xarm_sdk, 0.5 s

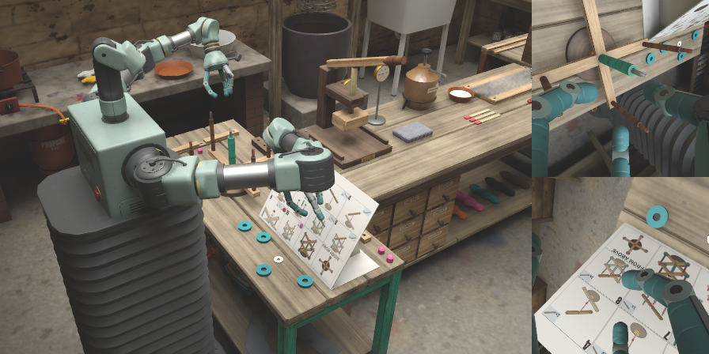R 458 -257 1000, 14 -44 -89, 16 90 -42, 90, tips 0 -85 146, 9 5 147, -55 32 146. L 532 391 1094, -6 -56 -83, 36 -78 50, 50, tips 0 33 147, 29 -16 146, -29 -17 146. Base. Camera -290 -1254 1959, 43 71 -56, 85 -52 -1
right.set_servo_cartesian([458.1, -257.5, 1000.1, -154.9, 11.1, 175.0])
right.set_gripper_position(540)
right.move_thumb(0.0, -85.5, 145.8)
right.move_index(9.1, 5.1, 146.6)
right.move_middle(-54.9, 31.8, 146.4)
left.set_servo_cartesian([531.7, 391.2, 1094.3, 148.6, 14.2, 16.2])
left.set_gripper_position(301)
left.move_thumb(0.0, 33.3, 146.6)
left.move_index(28.6, -16.4, 146.3)
left.move_middle(-28.9, -16.6, 146.4)
base.move(0.0, 0.0, 0.0)

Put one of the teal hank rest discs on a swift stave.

right.set_servo_cartesian([433.2, -238.5, 874.6, -150.7, 11.8, 139.5])
right.set_gripper_position(537)
right.move_thumb(0.0, -85.0, 145.7)
right.move_index(8.8, 5.1, 146.8)
right.move_middle(-54.5, 31.3, 146.5)
left.set_servo_cartesian([531.7, 390.9, 1094.3, 148.7, 14.2, 16.2])
left.set_gripper_position(305)
left.move_thumb(0.0, 33.7, 146.7)
left.move_index(29.5, -16.7, 146.4)
left.move_middle(-29.7, -17.3, 147.2)
base.move(-0.2, -0.3, 0.0)
